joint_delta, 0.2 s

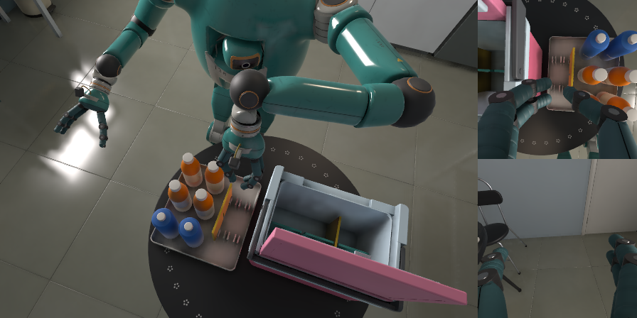R joints -5 34 12 130 19 -40 110, 466 -388 870, 94 -1 -35, -1 -100 -1, 126, tips 0 -75 146, 12 74 147, -12 74 147. L joints 104 59 -68 113 -100 93 -15, 504 129 1010, 34 6 -94, -1 -100 -7, 14, tips 0 16 145, 12 -15 146, -12 -15 146. Torso joints 446. Base. Camera 754 187 1619, -44 -11 -89, -31 95 3

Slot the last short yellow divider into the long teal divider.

R500500500501500500500500t500500500i500500500m500500500 L469444476477467479526501t500499500i500500500m500500501 B500500500
